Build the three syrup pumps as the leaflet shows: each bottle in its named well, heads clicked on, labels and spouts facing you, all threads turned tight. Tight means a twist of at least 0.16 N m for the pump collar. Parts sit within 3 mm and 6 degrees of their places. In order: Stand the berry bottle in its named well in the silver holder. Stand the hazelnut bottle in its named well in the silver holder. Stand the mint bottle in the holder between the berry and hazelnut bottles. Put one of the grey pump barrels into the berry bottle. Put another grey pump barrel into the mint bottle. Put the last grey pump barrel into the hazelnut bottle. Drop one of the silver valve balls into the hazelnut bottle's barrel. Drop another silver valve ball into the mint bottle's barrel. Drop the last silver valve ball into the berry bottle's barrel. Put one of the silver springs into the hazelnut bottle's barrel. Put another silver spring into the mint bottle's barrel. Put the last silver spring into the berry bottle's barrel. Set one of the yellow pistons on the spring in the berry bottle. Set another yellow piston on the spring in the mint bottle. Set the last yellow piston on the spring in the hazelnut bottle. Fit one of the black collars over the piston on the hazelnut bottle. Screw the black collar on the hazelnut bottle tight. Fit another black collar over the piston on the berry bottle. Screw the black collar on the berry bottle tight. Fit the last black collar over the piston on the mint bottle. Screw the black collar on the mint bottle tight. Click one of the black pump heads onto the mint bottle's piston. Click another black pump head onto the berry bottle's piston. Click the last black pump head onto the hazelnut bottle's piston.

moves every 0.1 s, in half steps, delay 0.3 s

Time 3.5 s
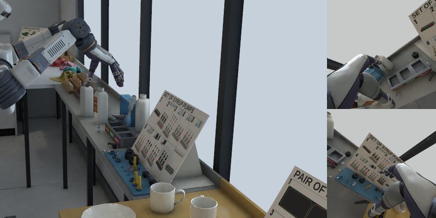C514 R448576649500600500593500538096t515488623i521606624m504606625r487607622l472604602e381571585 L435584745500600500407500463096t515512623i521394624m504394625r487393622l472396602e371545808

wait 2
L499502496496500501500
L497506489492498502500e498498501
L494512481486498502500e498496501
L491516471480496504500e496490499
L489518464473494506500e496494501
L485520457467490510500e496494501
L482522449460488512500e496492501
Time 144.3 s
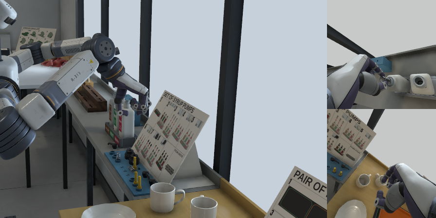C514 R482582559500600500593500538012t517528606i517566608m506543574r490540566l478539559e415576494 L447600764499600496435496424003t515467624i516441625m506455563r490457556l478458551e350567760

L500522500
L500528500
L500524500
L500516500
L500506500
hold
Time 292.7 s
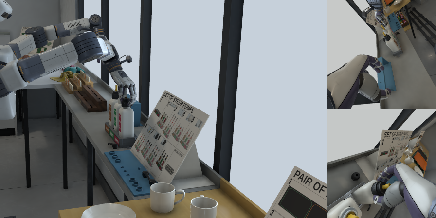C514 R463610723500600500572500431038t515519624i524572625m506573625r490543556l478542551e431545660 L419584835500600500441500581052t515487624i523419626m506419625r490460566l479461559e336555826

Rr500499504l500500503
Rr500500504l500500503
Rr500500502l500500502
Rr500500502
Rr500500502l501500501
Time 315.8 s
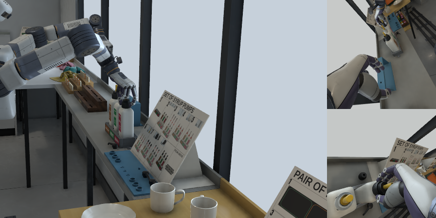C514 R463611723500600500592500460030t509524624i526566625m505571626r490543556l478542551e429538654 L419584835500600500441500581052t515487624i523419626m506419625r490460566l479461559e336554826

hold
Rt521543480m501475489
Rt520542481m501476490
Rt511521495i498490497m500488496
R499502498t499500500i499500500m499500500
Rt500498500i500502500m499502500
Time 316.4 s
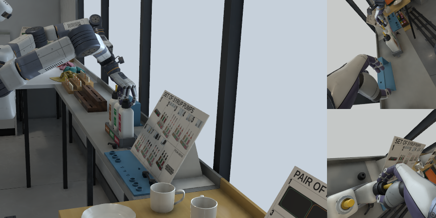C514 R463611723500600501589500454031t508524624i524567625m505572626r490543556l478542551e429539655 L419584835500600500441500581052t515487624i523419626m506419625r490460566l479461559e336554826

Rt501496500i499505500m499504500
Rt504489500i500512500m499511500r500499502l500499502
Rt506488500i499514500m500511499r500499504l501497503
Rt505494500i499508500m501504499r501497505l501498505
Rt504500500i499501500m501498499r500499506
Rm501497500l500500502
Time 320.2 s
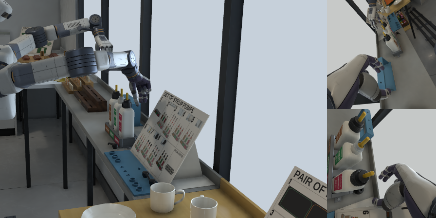C514 R478609720522597493530500595053t514512624i523580625m506581625r490541566l479539560e434555623 L419584835500600500441500581052t515487624i523419626m506419625r490460566l479461559e336555826

R521584508499490498500e511552522
R516562506501492498500e507538515
R509538503
R504518501
hold
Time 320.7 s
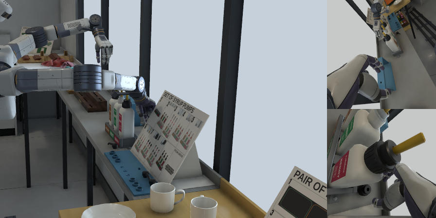C514 R485634722524597496517500599053t514512624i523580625m506581625r490541566l479539560e437569629 L419584835500600500441500581052t515487624i523419626m506419625r490460566l479461559e336554826

hold
R500500500
R500510500
R500524500
R499538498
R499544498498498501500
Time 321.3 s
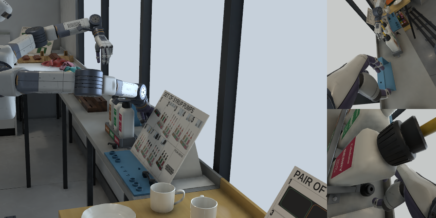C514 R487641723525597497514500599053t514512624i523580625m506581625r490541566l479539560e438572630 L419584835500600500441500581052t515487624i523419626m506419625r490460566l479461559e336554826

R498546499
R498540501
R500532500
R500522500
R500512500
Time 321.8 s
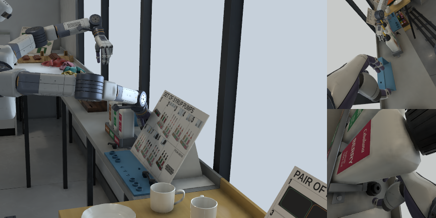C514 R486648722525597496513500599053t514512624i523580625m506581625r490541566l479539560e438577631 L419584835500600500441500581052t515487624i523419626m506419625r490460566l479461559e336554826

hold
hold
Rt501506500i500494500m500494500
Rt501512500i500488500m500488500
Rt500505500i500496500m500495500
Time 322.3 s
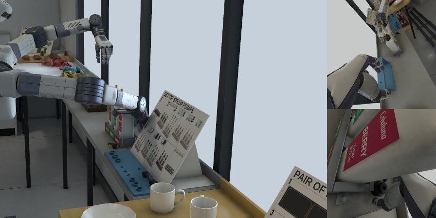C514 R486654723525597496513500599053t514512624i523580625m506581625r490541566l479539560e438579632 L419584835500600500441500581052t515487624i523419626m506419625r490460566l479461559e336554826

Rt500508499i500497499m500497499r500500499l500500499
Rt501519496i499493498m500493497r500500497l501500497
Rt503530491i499486497m500487495
Rt503529491i499486497m499485495r500500497l501501497
Rt503529491i498484497m499484495r500500497
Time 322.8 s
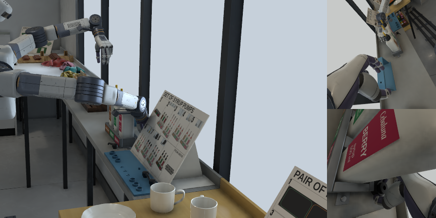C514 R486654723525597496513500599036t515522624i523572625m506573625r490541565l478539559e438579632 L419584835500600500441500581052t515487624i523419626m506419625r490460566l479461559e336554826

Rl500500498
Rt502529490i498485496r500500497l500500498
Rt502528490i499486496m500486495l500500498
Rt502526492i499487497m500487496r500501497l500501498
R500492500t501524493i499489497m500488496l500501498e500486500
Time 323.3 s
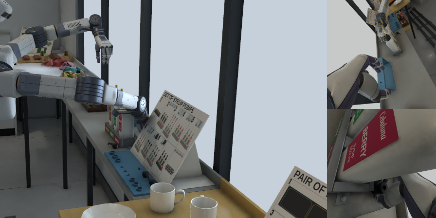C514 R486654723525597496513500599032t516524624i523571625m506572625r490540561l479540555e438579632 L419584835500600500441500581052t515487624i523419626m506419625r490460566l479461559e336554826

R500474500t501523493r500501498
R499448502t501522494m500489497l500501499
R495426504500496500500t501521494i499490498r500501499l500501499
R489406505500490500500
R486394508500486500500t501520495r499501499e494454487
R484386509500484500500
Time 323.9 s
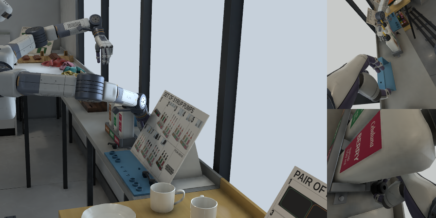C514 R486650723525597496513500599033t515524624i524571625m506572625r490542557l478541552e438576631 L419584835500600500441500581052t515487624i523419626m506419625r490460566l479461559e336555826

R485384511500484500500t501521494
R483384512500484500500
R483386512500484500500e495458506
R483386512498482501500e495458512
R481386512498480501500e494458516
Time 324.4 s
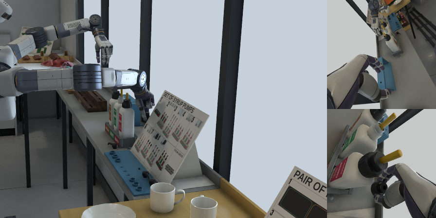C514 R483624725526597499502500600033t515523624i524570625m506572625r490543556l478542551e437566628 L419584835500600500441500581052t515487624i523419626m506419625r490460566l479461559e336555826

R472404517501470502500t502522493e498472521
R459436525501456502500
R451470532498444501500
R450492534498438501500
R448498537500436500500
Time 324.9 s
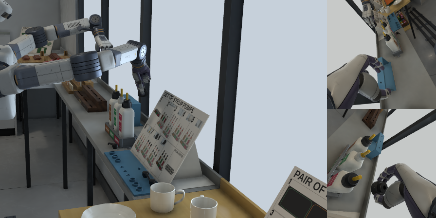C514 R478596728526597504485500599033t515524624i524570625m506572625r490543556l478542551e436557631 L419584835500600500441500581052t515487624i523419626m506419625r490460566l479461559e336555826

R448502535501436502500t502522494i498489497m500488496e507516556
R448500535500438500500e500506556
R446500535500442500500
R453500531498452501500
R467502523498466501500t502523493i499489497
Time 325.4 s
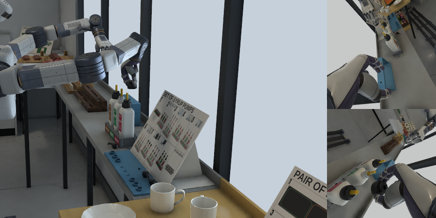C514 R465593737520597516438500579033t515524624i524571625m506572625r490543556l478542551e437560641 L419584835500600500441500581052t515487624i523419626m506419625r490460566l479461559e336554826

R481502514500480500500
Rt502524493
hold
hold
hold
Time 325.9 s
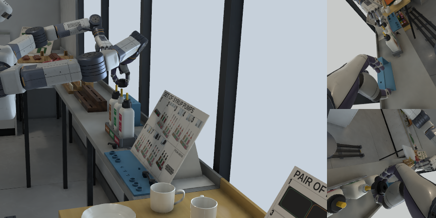C514 R455593743514597522414501551033t515523624i523570625m506572625r490543556l478542551e437562653 L419584835500600500441500581052t515487624i523419626m506419625r490460566l479461559e336555826

R499504498503500510500
R501512496506500519500
R501530496505500517500
R501544498
R499546498
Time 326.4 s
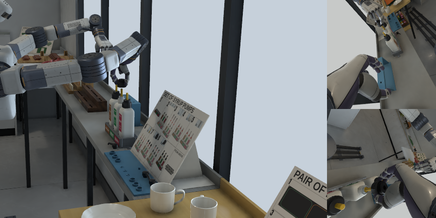C514 R455593744512597522414499550033t515523624i523570625m506572625r490543556l478542551e437562653 L419584835500600500441500581052t515487624i523419626m506419625r490460566l479461559e336555826

R500538500e502512493
R498528501
R498520501
R500512500
R502506499
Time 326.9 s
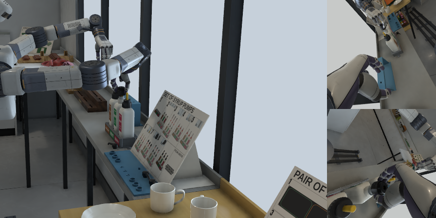C514 R455602743504597525414491550033t515523624i523570625m506572625r490543556l478542551e438569652 L419584835500600500441500581052t515487624i523419626m506419625r490460566l479461559e336555826

hold
hold
hold
R500508500
R498518501
R498524501
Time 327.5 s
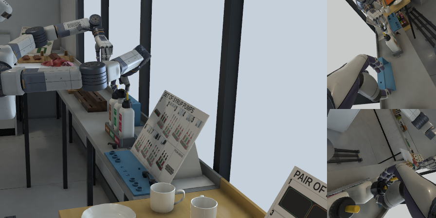C514 R455605743504597525414491550033t515523624i523570625m506572625r490543556l478542551e438570651 L419584835500600500441500581052t515487624i523419626m506419625r490460566l479461559e336555826

R500522500
R502522499
Rt505524493i499487497m500486495
Rt506526493m500484495
Rt506527492i498486496
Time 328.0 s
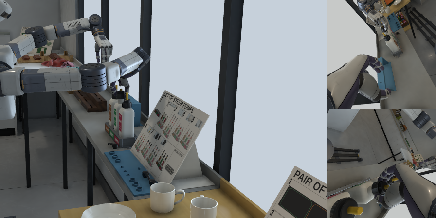C514 R454607743505597525414491551033t513524623i523571625m506573625r490543556l478542551e438571651 L418584835500600500441500581052t515487624i523419626m506419625r490460566l479461559e336554826

hold
Rt506526492
hold
hold
R502516501
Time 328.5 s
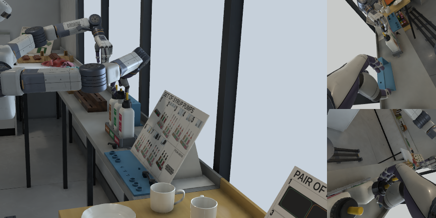C514 R454607743505597525414491550032t513525623i523570625m507573625r490543556l478542551e438572651 L418584835500600500441500581052t515487624i523419626m506419625r490460566l479461559e336555826

R502506499
R502494499
R502482501t507526492
R502470501
R500460500t503526492i499487497m499487496
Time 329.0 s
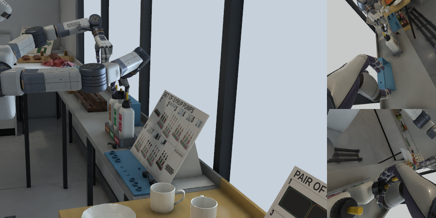C514 R454607743505597525414491550033t514524623i523570625m507573625r490543556l478542551e438571651 L418584835500600500441500581052t515487624i523419626m506419625r490460566l479461559e336555826

R499460498t501526492i499488497m499489496e497472503
R500460500t500525493e497476505
R500462500t500524493e498478507
R500468500t500523493i498489497e498484507
R499476498
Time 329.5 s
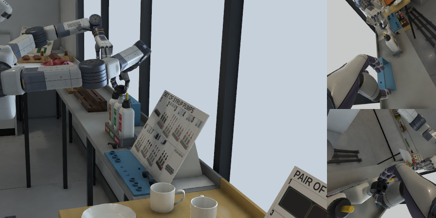C514 R455599743505597525414491550033t518523624i524570625m506571625r490543556l478542551e438568652 L418584835500600500441500581052t515487624i523419626m506419625r490460566l479461559e336555826

R500484500t499523494m500490497
R500492500i499489498
hold
hold
R502508499t500522494i499490497
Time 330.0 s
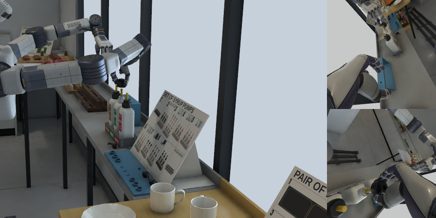C514 R455593743505597525414491550033t517523624i523570625m506571625r490543556l478542551e437564653 L419584835500600500441500581052t515487624i523419626m506419625r490460566l479461559e336555826

R502516499t500520495i499491498m500491497
R502530499
R500538500
R500542500t501519495
R500536500
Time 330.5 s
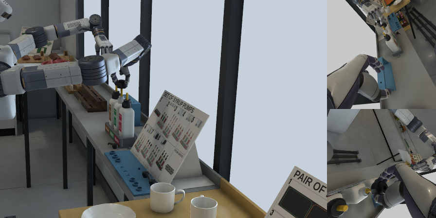C514 R455594743504597525414491550033t515523624i523570625m506571625r490543556l478542551e438565653 L419584835500600500441500581052t515487624i523419626m506419625r490460566l479461559e336555826

R500526500
R500520500t500520495
R500516500
R500516500t500521494m500490496e502500499
R500510500
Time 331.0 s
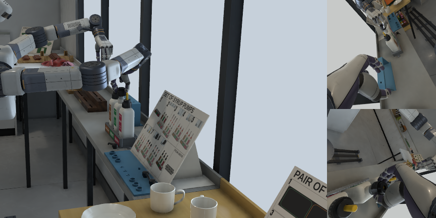C514 R455603743504597525414491550033t515523624i523570625m506572625r490543556l478542551e438570652 L419584835500600500441500581052t515487624i523419626m506419625r490460566l479461559e336555826

hold
Rt502522494i499490498m500489497
Rt502523493i499489497m500488496
hold
R499500498
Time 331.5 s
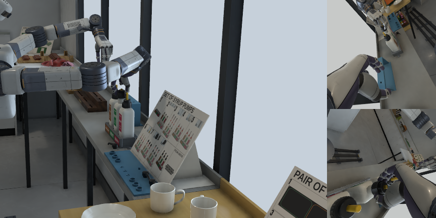C514 R455605743504597525414491550033t514523624i523570625m506572625r490543556l478542551e438570651 L419584835500600500441500581052t515487624i523419626m506419625r490460566l479461559e335554826

R499504498
R501508498
R502512499
R502510499
hold
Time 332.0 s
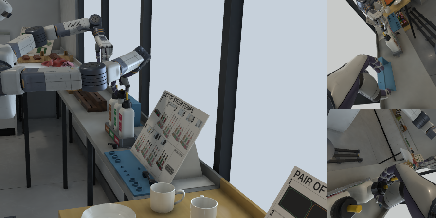C514 R455606742504597525414491550033t514524624i523570625m506572625r490543556l478542551e438570651 L419584835500600500441500581052t515487624i523419626m506419625r490460566l479461559e335554826

hold
hold
R500508500
R500514500
hold
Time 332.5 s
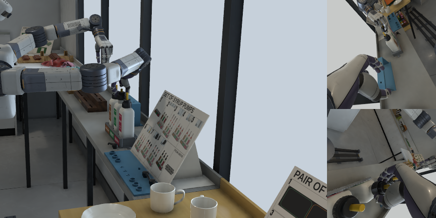C514 R455607742504597525414491550033t514524624i523570625m506572625r490543556l478542551e439571651 L419584835500600500441500581052t515487624i523419626m506419625r490460566l479461559e335554826

R500506500
hold
R498500501t503524493i499489497
hold
Rt502512497i499494499m500493498
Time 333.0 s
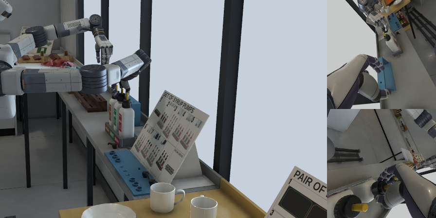C514 R455609742505597525414491550033t514524624i523570625m506572625r490543556l478542551e439572651 L419584835500600500441500581052t515487624i523419626m506419625r490460566l479461559e335554826

Rt499500500i499500500m500499500
Rt500498500i500502500m500502500
Rt500496500i500504500m500504500
Rt500490500i500510500m500510500r500499502l500499501
Rt501491500i500509500r501497503l500500503
Rm500504500r500498506l500499503
Ri500501500r500499504l501498506
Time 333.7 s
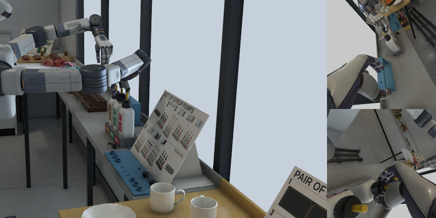C514 R455609742505597525414491550038t514521624i524573625m506575625r490543556l478542551e439572651 L419584835500600500441500581052t515487624i523419626m506419625r490460566l479461559e335554826

Rm500499500r500500503
Rr500500502l500500503
Rr500500502l500500502
Rr500500502
Rr500500502
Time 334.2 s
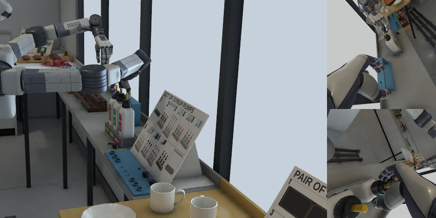C514 R455609742504597525414491550055t515512624i523581625m506582625r490540563l478539558e439573651 L419584835500600500441500581052t515487624i523419626m506419625r490460566l479461559e335554826

R500500500498500501500t500502500r500500502l501500501
R501500502492496500500t500506500i500497500m500497499r500500501l501500500
R499500504484492503500t500501500i500500501m500499500
R500502508474490504500t500500501i500499500m500499500
R501502510468488504500t500499500
R501500510471488502500
R498498507478490503500
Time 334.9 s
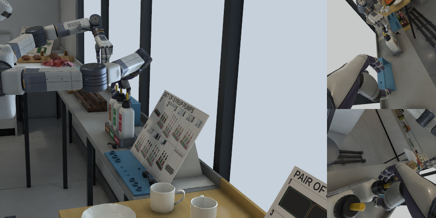C514 R455609742502598518413493548051t515515624i523580626m506580625r490540566l479539559e438572654 L419584835500600500441500581052t515487624i523419626m506419625r490460566l479461559e335554826

R499500502i500501500
hold
hold
hold
hold
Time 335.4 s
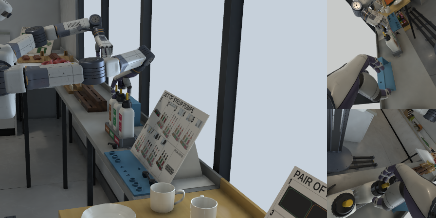C514 R455609744500600500409500542051t515514624i523580625m506580625r490540566l479539559e434568671 L419584835500600500441500581052t515487624i523419626m506419625r490460566l479461559e335554826

Rt500511500i500488500m500488500
Rt501510499i500495500m500495499
Rt500503500i500497500m500497500
Rt500502500i500497500m500498500
Rt501518496i499488498m500489497r500501498l500500498
Rt503534489i498481495m499482494r500500497
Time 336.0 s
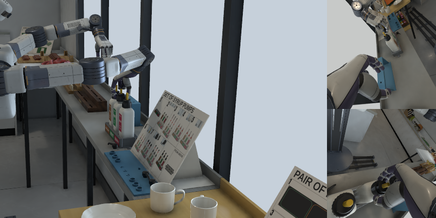C514 R455610743500600500409500542037t515521624i524573625m506573625r490540566l479539559e434568671 L419584835500600500441500581052t515487624i523419626m506419625r490460566l479461559e335554826

Rt504540484i498480494m499480492r500500497l501500497
Rt504537485i498481494m499482493r500500497
Rt504536486i498480494m500481493r500500497l501501498
Rt503533488i498482495m500482494r500500497l500500498
Rt503529490i498484496m500484495r500500497l500500498
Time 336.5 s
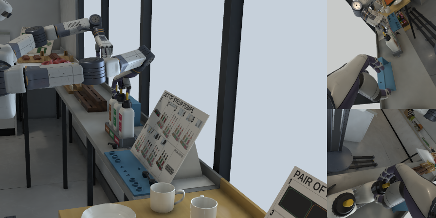C514 R455610743500600500409500542032t515523624i524570625m506571625r490540563l479539557e434568671 L419584835500600500441500581052t515487624i523419626m506419625r490460566l479461559e335554826

Rt502525493i498487497m500487496l500500498
R500500500500508500500t501521494i498488497m500488496r500501498l500501498
R500504500500524500500t501518495i499490498m500490497r500501498l500501498
R500504500500546500500t501516496i499491498m500491497e515494439
R502504499500568500500r500501499l500501499
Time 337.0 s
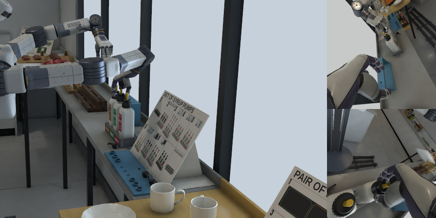C514 R455610743500600500409500542033t515523624i524571625m506571625r490540559l479540553e434568671 L419584835500600500441500581052t515487624i523419626m506419625r490460566l479461559e335554826

R502504499500582500500t502519495i498490498m500490497l500501499
R502504499500588500500t502522495i498489498m500489497r499501499
R500504500500590500500t503524493i498488497m500488496r499501499e503470413
R499504498500592500500t503525493r499502499
R502504499502590499500t503524493e489438443
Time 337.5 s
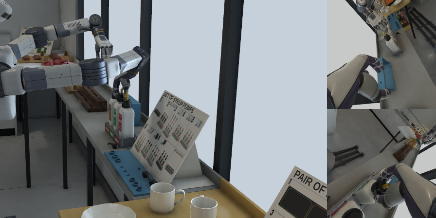C514 R455610744500600499434501575033t515522624i524570625m506571625r490541557l478541551e437567656 L418584835500600500441500581052t515487624i523419626m506419625r490460566l479461559e336555826

R502502499502590499500
R500502500500588500500
R498502501500588500500e467406510
R498502501500586500500t503523494i499489497m499489497
R500502500500586500500e460414546
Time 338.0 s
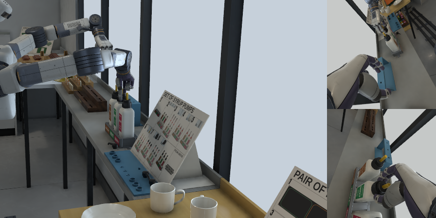C514 R455610743500600499512501599033t515523624i524570625m507571625r490543556l478542551e436555641 L419584835500600500441500581052t515487624i523419626m506419625r490460566l479461559e336554826

R500502500500588500500
R500502500500590500500e460442569
R501502502500588500500t503522495i498490498e471468569
R501502502500590500500m500489497e494506564
R501502502500590500500t503521495e513538557
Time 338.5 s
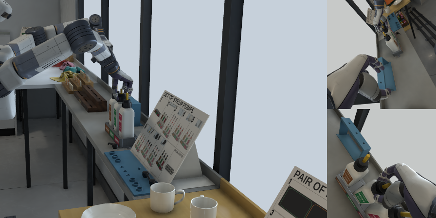C514 R455610743500600500575500566033t515523624i524570625m506571625r489543556l478542551e428534648 L418584835500600500441500581052t515487624i523419626m506419625r490460566l479461559e336555826

R502502499500592500500
R500502500498590501500t503519495m500490497
R498502501498590501500i499490498
R499502502498584501500t502518495
R501502502500568500500i499491498m499491497
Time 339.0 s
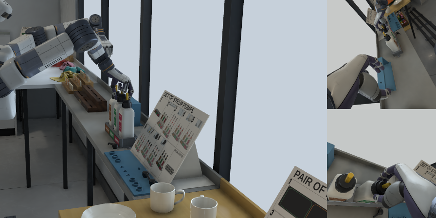C514 R455610743500600500600500497033t515523624i524570625m506571625r489543556l478542551e425535663 L419584835500600500441500581052t515487624i523419626m506419625r490460566l479461559e336555826

R500502500501548502500t501511498i499494499m499494499e496526537
R499500498501524502500t501502500i500499500m500499500
Rt500498500i500502500m501502500
Rt500497500i500504500m501504500
Rt500493500i500509500m500508500r500499501l500499501
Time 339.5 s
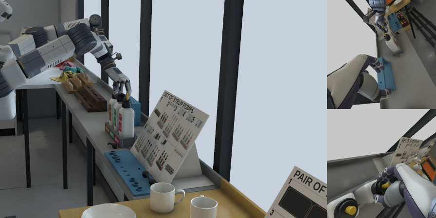C514 R455610744500600500584500445034t515522624i524570626m506571625r489543556l478542551e422540678 L419584835500600500441500581052t515487624i523419626m506419625r490460566l479461559e336555826

Rt500493500m500507500r500499502
Rt500495500r500498506l501498505
Rt500499500r500499504l501499503
Rr501497504l501499505
Rr501498504l500499504
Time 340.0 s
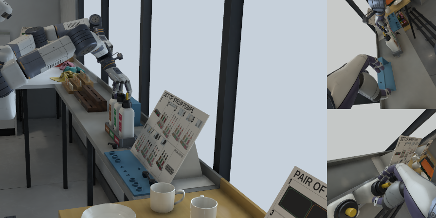C514 R455610743499600500582500442051t515514624i524579626m507580626r490542557l478541552e422541678 L419584835500600500441500581052t515487624i523419626m506419625r490460566l479461559e336555826

Rr500499503
hold
R500500500500494500500r500501501l501500501
R500500500500480500500r500501501
R500500500500460500500r500501501
